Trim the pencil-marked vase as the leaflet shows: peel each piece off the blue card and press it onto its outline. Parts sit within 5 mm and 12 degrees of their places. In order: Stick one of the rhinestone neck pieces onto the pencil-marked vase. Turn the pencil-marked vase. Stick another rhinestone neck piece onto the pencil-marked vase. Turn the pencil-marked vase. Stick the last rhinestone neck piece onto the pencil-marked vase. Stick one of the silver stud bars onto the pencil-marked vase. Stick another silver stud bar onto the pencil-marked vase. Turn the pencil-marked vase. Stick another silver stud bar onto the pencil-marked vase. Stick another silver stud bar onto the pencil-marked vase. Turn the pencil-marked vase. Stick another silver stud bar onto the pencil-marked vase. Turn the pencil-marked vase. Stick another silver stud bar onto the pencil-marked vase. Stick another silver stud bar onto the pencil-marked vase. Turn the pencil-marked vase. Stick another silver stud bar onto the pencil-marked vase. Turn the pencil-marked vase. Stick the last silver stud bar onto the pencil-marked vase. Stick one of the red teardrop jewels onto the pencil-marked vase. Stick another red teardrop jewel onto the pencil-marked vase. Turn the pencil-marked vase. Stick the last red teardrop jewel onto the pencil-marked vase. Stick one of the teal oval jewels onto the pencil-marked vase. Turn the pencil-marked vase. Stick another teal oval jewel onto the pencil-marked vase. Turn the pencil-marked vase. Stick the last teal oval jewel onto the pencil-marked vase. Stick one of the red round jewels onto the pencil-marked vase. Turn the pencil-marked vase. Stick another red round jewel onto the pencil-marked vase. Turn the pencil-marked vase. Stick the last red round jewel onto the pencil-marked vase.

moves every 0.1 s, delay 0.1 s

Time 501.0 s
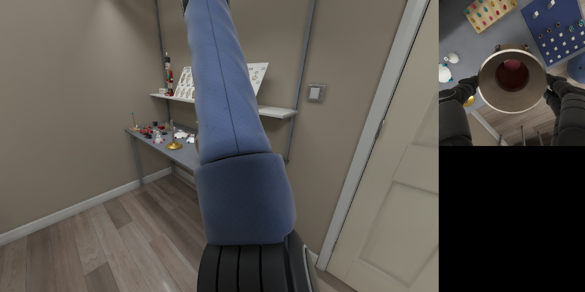C523 R479566506500600500518500402121t500426677i515570679m485569679e490460381 E428522

R501497499
hold
R500496498
R500497498
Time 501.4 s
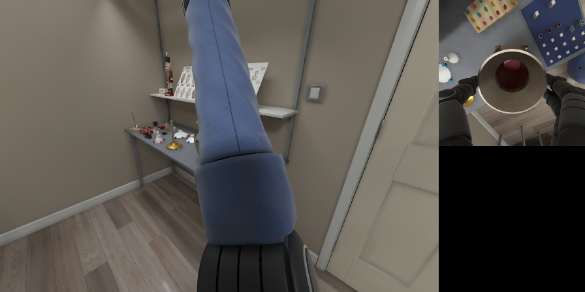C523 R479566506500600501518501402121t500426677i515570679m485569679e490460381 E428522

R501497498
hold
hold
hold
R501495498
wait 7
R500499498t500510502i500492501m500493501
R500500498500501501500t500503500i500498500m500498500
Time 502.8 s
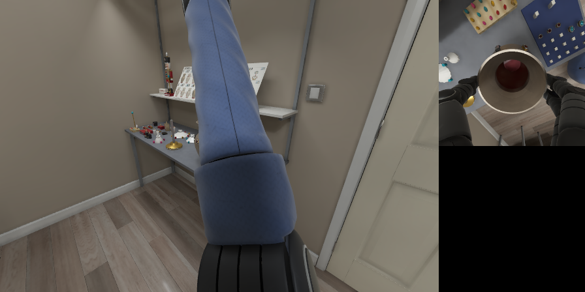C523 R479566506500600501518501402121t500426677i515570679m485569679e490460381 E428522

Rt500499500i500501500m500501500
R501499499500500500500t500498500i500502500m500502500
R500493499t500498500i500504500m500504500
R500485498t500497500i500505500m500505500
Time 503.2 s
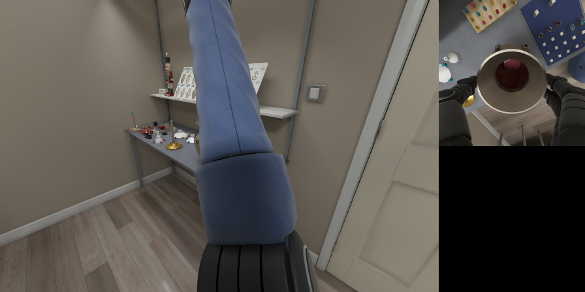C523 R479567506500600501518501402126t500422677i515571678m485570679e490460381 E428522

R501475498t500494500i500508500m500508500
R501471498t500496500m500507500
R501479499t500499500
hold
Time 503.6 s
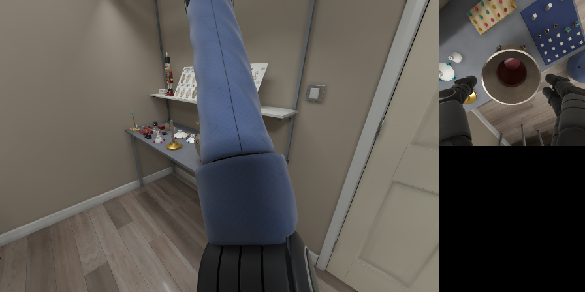C523 R479559506500600501518501402140t500416677i515579679m485578679e491458379 E428522

Rt500501500i500501500
hold
R502496497t500506500i500497500m500497500
R511490492500500496500t500512500i500489500m500490500
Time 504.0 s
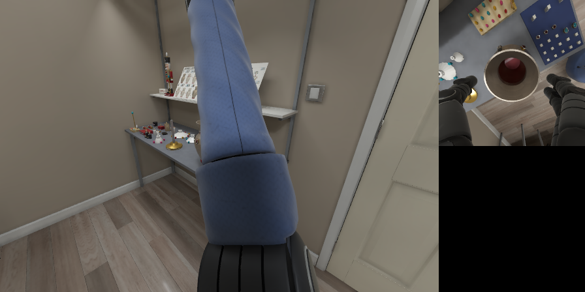C523 R479557507500600501518501402140t500418677i515580678m485580679e492458379 E428522

R523483486499501491500t500511500m500490500
R537479477498501485500t500508499i500489499m500490499
R549482470496501481500t500505500i500489500m500490500
R554495466495499480500t500504500i500489500m500489500
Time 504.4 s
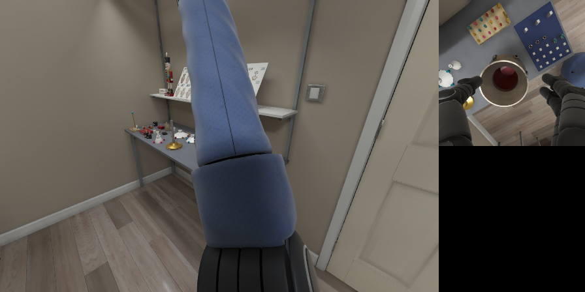C523 R488552502511599499517498401117t500430677i515569678m485569678e485455374 E428522

R554512465494497482500t500505500i500488500m500488500
R548531466493494486500t500507500i500488500m500489500
R541543466493491491500t500509500i500488500m500489500
R533552467494489496500t500509500i500488494m500488496
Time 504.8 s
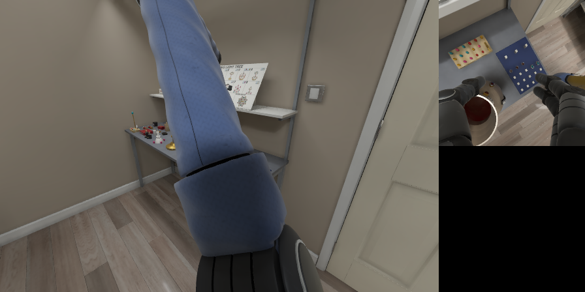C523 R509556488534594494520486403096t500436677i515555678m485556678e465458369 E428522

R527555467495489500500t500509500i500488489m500488491e477519508
R522558467496488503500t500508500i500487483m500488485e486516510
R519558466496487506500t500509497i500489488m500489486
R516558465497485508500t500512490i500490493m500489491
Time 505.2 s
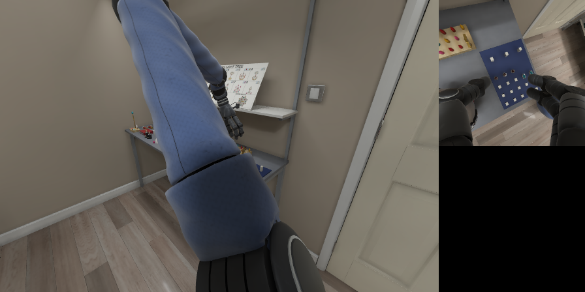C523 R520576477537593492533479408072t500446677i515540670m485541672e454464370 E428522

R515557464497484510500t500512486i500490498m500490496
R514556463498484511500t500513486i500494500m500494499e511509516
R513554463499484513500t500510491i500495500m500495500
R510544467500486512500t500508496m500496500
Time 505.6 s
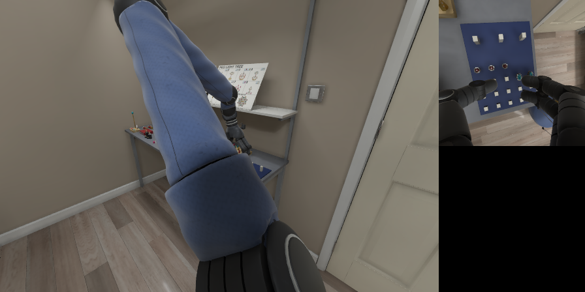C523 R527604461525597495557481420041t500463663i515526660m485527660e453468374 E428522

R508530474500489509500t500505499
R504514486500494505500t500505500
R502504494
Rt500504499i500498499m500499499
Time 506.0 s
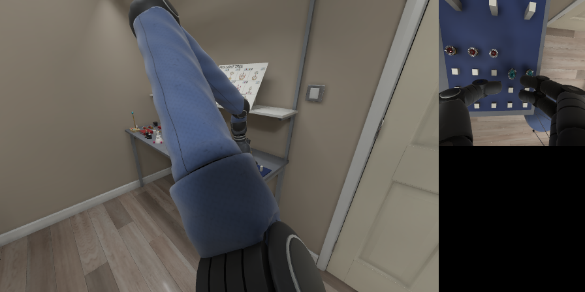C523 R530619451513599498571489430029t500472659i515523660m485524660e458469378 E428522

Rt500502500i500499500m500499500
Rt500501500i500499500m500498500
Ri500501500m500500501
Rt500501500
R501498500m500501500
hold
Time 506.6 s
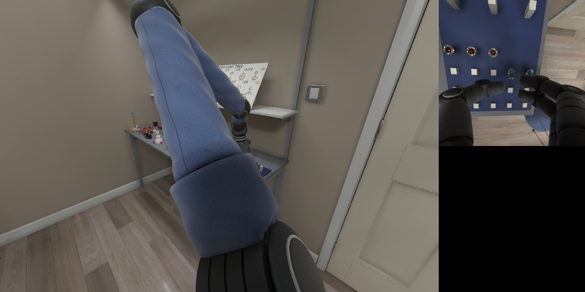C523 R530619450512599498571490430025t500475658i515523660m485522660e459469378 E428522

hold
hold
R505509501
R509519503500501500500
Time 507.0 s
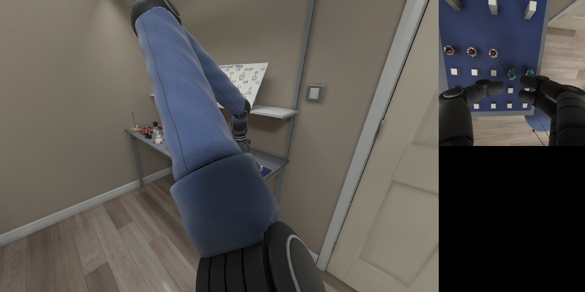C523 R530619451512599498571490430025t500476658i515523660m485523660e459469378 E428522

R509521503e511515520
R505514502500500500500
R502507500
R501503499
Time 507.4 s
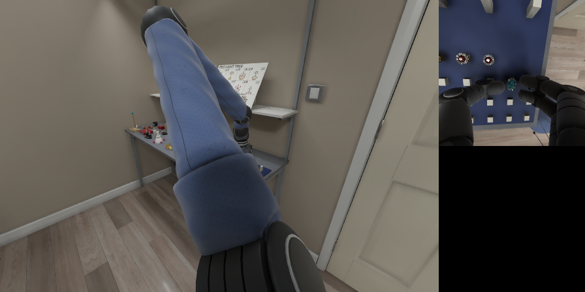C523 R532627452512599497571489430025t500476658i515523660m485523660e461473384 E428522

hold
R501499499
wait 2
Rt500504500i500496500m500496500
Rt500505500i500495500m500495500
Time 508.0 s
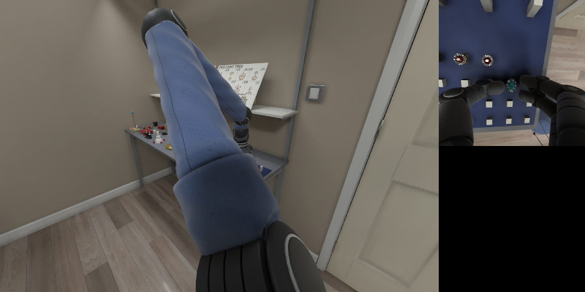C523 R533628452512599497571489430025t500476658i515523660m485523660e461474385 E428522

Rm500495500
Rt500503500i500495500m500495500
Rt500498500i500495500m500495500
Ri500495500m500495500
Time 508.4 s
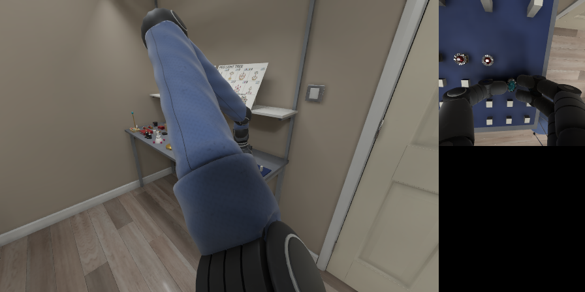C523 R533628452512599497571489430014t500480659i515517660m485517660e461474385 E428522

Ri500495500m500495500
Ri500495500m500495500
Ri500500501m500498500
Rt500503499i500499499m500499499
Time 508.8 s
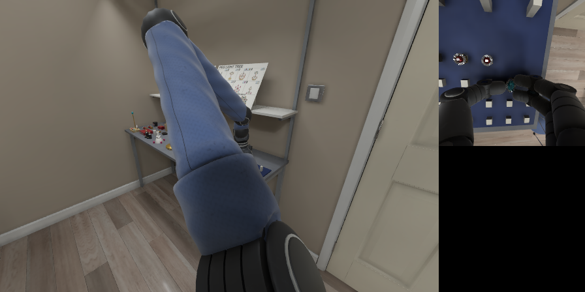C523 R533628452513599497571489430012t500478658i515512661m485512661e461474385 E428522

Rt500505498i500498498m500498498
hold
R500498499t500504499i500497498m500496498
R500494499
R499489498
R496483497t500503499
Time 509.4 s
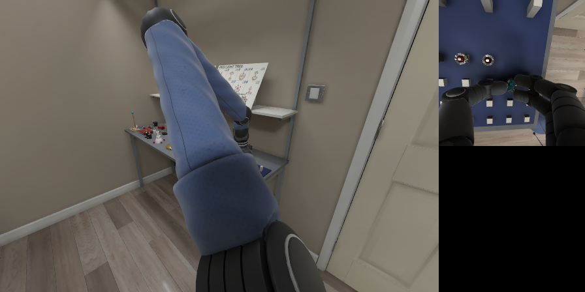C523 R532627452513599497571489430010t500480658i515513660m485513660e461474384 E428522

R491478496501500499500
R482478501506502493500
R472481507511503485500e438510469
R461485510514503480500i500496498
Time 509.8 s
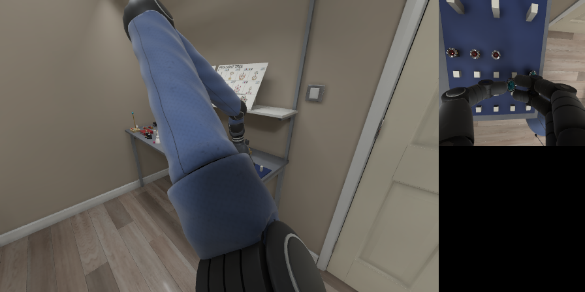C523 R527619453519598503569489428010t500480658i515513660m485512660e454471378 E428522

R455487511516502479500t500504498
R451489511517502478500e410547451
R449491511517501478500e414555448
R447494511518500479500e420564447
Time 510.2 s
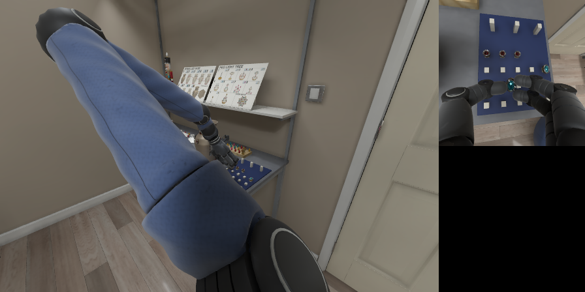C523 R512614458544588520563486424010t500480658i515513660m485512660e420482358 E428522

R446496512518499479500e428572448
R446496512518498479500e437577449
R447496513518498479500e448581455
R450495515519498480500
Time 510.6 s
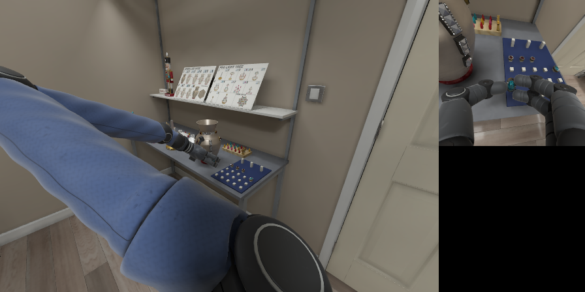C523 R488611465568560542559487421010t500480658i515513660m485512660e391509336 E428522

R453495517519497480500
R457493519520496481500
R462491521521496481500e483589480
R468489524521496481500e491587492
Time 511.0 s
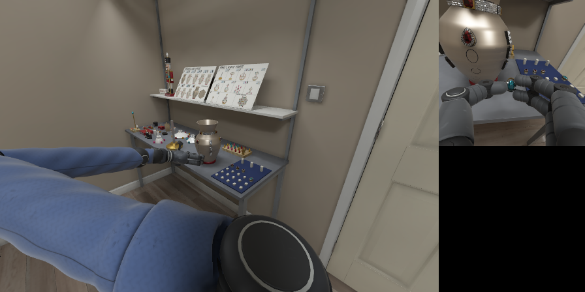C523 R472608472578531555560492420010t500480658i515513660m485512660e377541321 E428522

R474487526521495482500
R482488523518496485500
R488486518514496489500
R496491510509498493500
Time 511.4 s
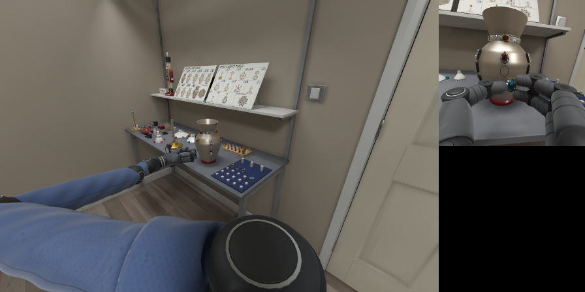C523 R459602482578494563563500422010t500480658i515513660m485512660e375572318 E428522

R500495504
hold
R501497499
hold
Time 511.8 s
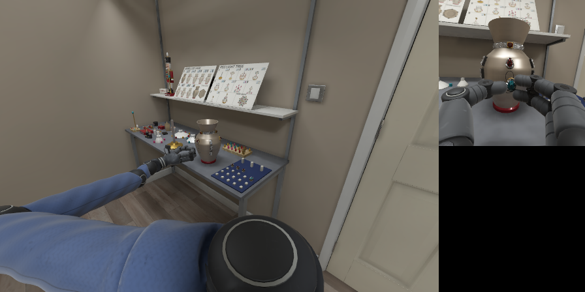C523 R458601485576487563564501423010t500480658i515513660m485512660e376580320 E428522

hold
R508496507500499500500
R515494515
R517494516
R512496511
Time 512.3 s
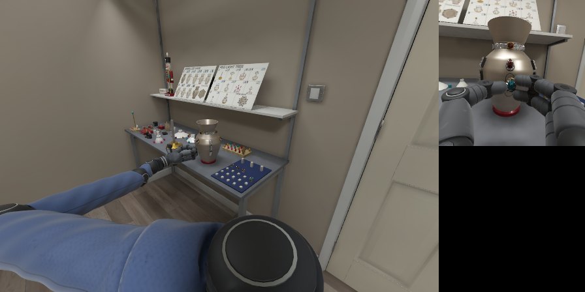C522 R461600488576487564565501424010t500480658i515513660m485512660e377581323 E428522

R508497506e504502511
R505497504e504502510
R504497502e503503507
Re502505504
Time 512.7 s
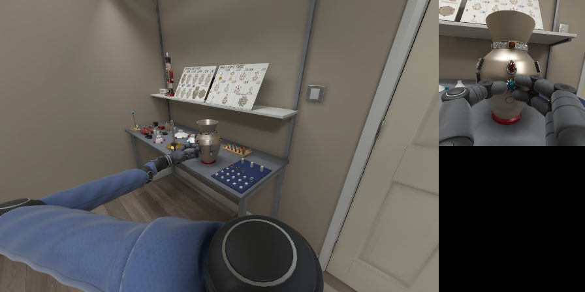C523 R465600491576487564564501424010t500480658i515513660m485512660e378581327 E428522

hold
R502499500
hold
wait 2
R501498499
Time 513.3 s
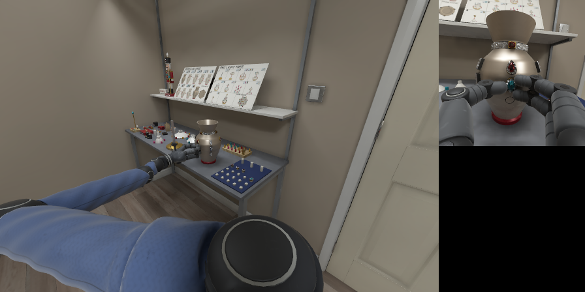C523 R465600492576487564565501424010t500480658i515513660m485512660e379582327 E428522

hold
R501498499
hold
R501498499
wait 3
R502498499501500500500t500503499i500498499m500497499
R502498500t500501500i500499500m500499500
Rt500499500i500501500m500501500
Rt500497500i500503500m500503500
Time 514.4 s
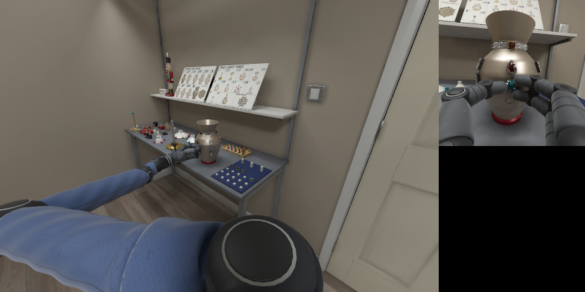C523 R465600492576487564565502424010t500480658i515513660m485512660e379582327 E428522

R499498496t500496500i500504500m500504500
R495499492t500495500i500506500m500506500
R488499486t500496500i500507500m500508500
R485499483t500499501
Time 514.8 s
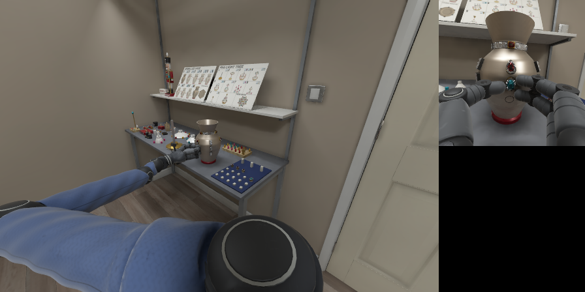C523 R464600490576487564565502424018t500476658i515517660m485516661e378582326 E428522

R488499487
hold
Rt500501500
hold
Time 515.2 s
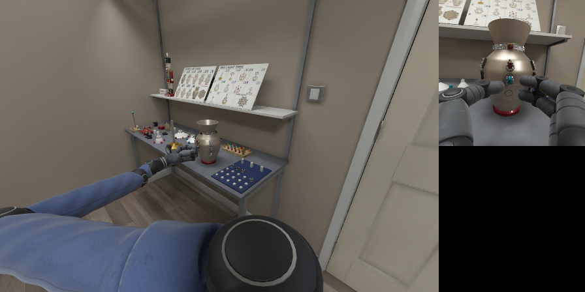C522 R459600486576487564565502424025t500475659i515522661m485522661e377582321 E428522

R501495498499500500500t500498500i500503500m500503500
R501483495495497500500t500489500i500512500m500511500
R501468492491494501500t500485506i500519511m500519511e493465487
R501451491485490502500t500479516i500519515m500519515e491447480
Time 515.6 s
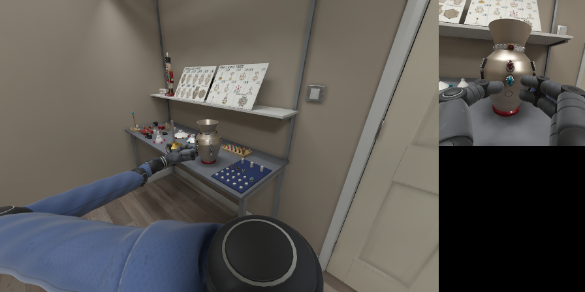C523 R460598486575488565566499425031t500472659i515526661m485526661e376580319 E428522

R503441493480488503500t500473516i500524514m500524514e492448479
R504442497478487504500t500471510i500525507m500525507e497444486
R505449502478488504500t500472504i500524503m500524503e503432500
R506454508478489504500t500476500i500526501m500526501e510419512
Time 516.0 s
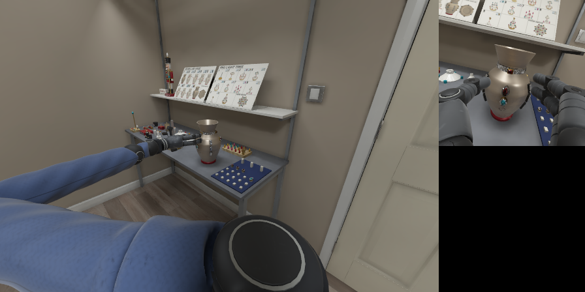C522 R460580484565505575575486436083t500446675i515551677m485551677e373558311 E428522

R507458512477489504500t500488499e518415521
R508463515477489504500t500493499e525416527
R510466517476489504500
R510470520475489505500
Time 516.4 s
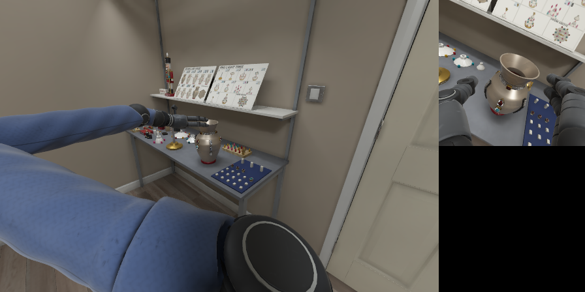C523 R463562489550537578586471458139t500419677i515581679m485581679e380525318 E428522

R512474522474490506500
R513478523473490507500e561426555
R514483523473490508500e570432560
R515487522473490508500e577442563
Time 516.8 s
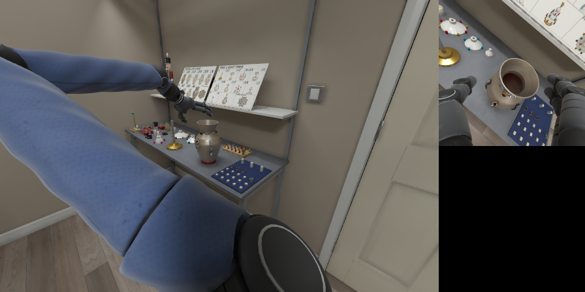C523 R466553498536566566592466483142t500417676i515581678m485581679e399494335 E428522

R515492520474491508500
R515496517475492509500
R515500512477492509500
R515502509478493509500
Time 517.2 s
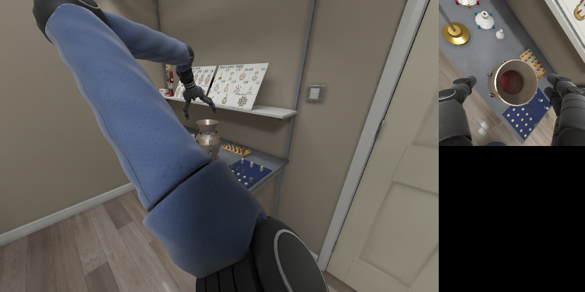C523 R471551506521589540596474507142t500417676i515581678m485581679e429473358 E428522

R514504506480494508500
R514505503481495508500
R512506500483495508500
R511505499486496508500
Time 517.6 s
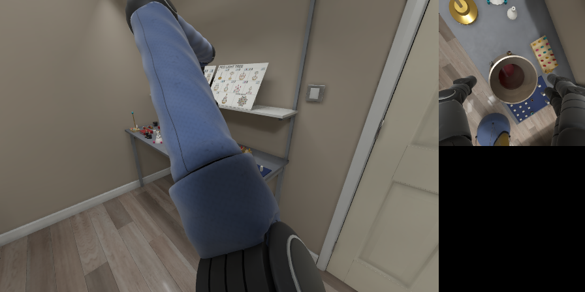C523 R476553508508599514597489522142t500417677i515581678m485581679e462467378 E428522

R507504498490498506500
R503501498
hold
R500498498500500500500
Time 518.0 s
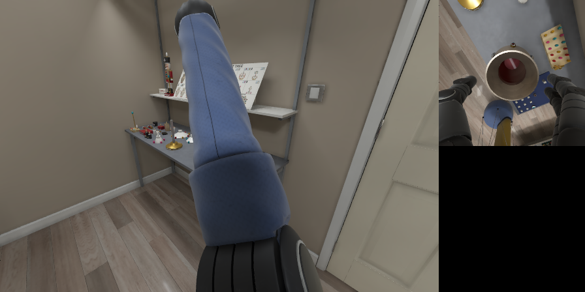C523 R479555507500600500596500526142t500417677i515581678m485581679e483469388 E428522

hold
R502506499
R502520498
R501528497
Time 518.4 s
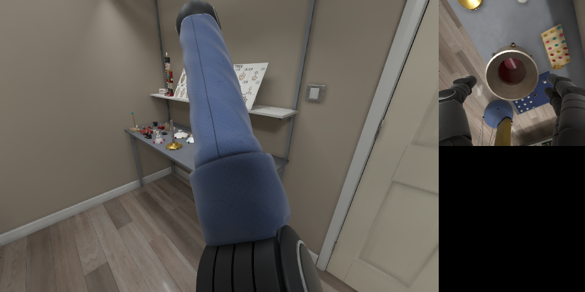C523 R479556507500600500596500526142t500417677i515581678m485581679e483469388 E428522

R501524498
R501514498
R502505498
hold
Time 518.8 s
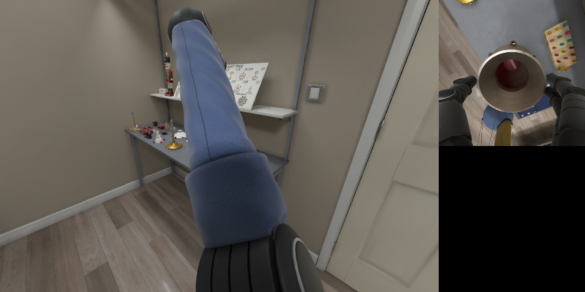C523 R479566507500600500596500526142t500417677i515581678m485581679e477472389 E428522

hold
hold
Rt500506500i500498499m500498499
Rt500514500i500489499m500490499
Ri500489500m500489500
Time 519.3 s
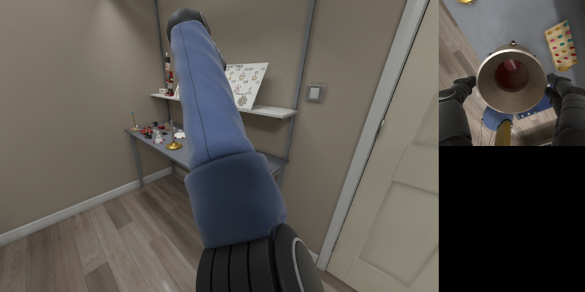C523 R479567507500600500596500526136t500420677i515580678m485580678e477473389 E428522

Rt500508500i500488500m500488500
Rt500496501i500500501m500500501
Rt500503503i500497502m500498502
Rt500512503i500494502m500495502
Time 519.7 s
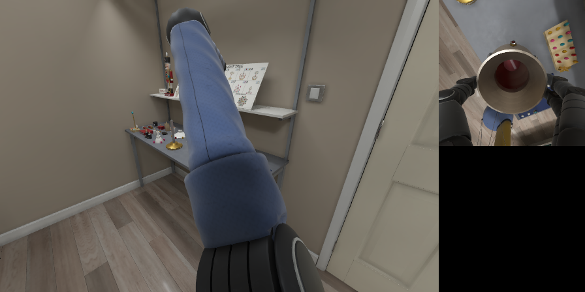C523 R479567507500600500596500526125t500424677i515571678m485571678e477473389 E428522

Ri500491501m500491501
Rt500516501i500488501m500488501
R500499499i500487501
R500497499t500516501
R500496499i500489501m500490501
